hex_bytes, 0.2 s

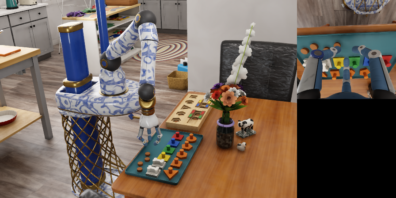R -40 808 1334, 0 100 1, 83 -1 56, 34, tips 0 -25 146, 21 13 146, -22 12 147. Base. Camera 1604, -2 41 91, 100 6 0

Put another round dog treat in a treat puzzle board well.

77D71C87B800800800C28800800800800800800800800800800800800
